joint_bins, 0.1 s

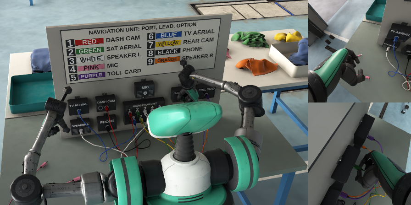R joints 122 33 -112 75 -88 83 -42, 654 -204 181, 29 40 -87, 0 -91 -42, 2, tips 17 35 106, 18 58 108, 7 46 62, -10 43 56, -22 42 51. L joints 145 92 -111 117 -98 90 -97, 459 387 248, 10 -40 -91, -62 -74 26, 10, tips 17 -29 106, 17 -65 108, 6 -44 74, -10 -40 66, -22 -40 59. Torso joints 203. Base. Camera -833 368 1272, 79 -23 -57, -26 -97 3

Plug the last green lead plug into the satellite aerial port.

128 128 128 128 128 128 128 9 128 128 128 128 128 128 128 128 128 128 128 128 128 128 128 128 128 128 128 128 128 128 29 128 128 128 128 128 128 128 128 128 128 128 128 128 128 128 128 128 128 128
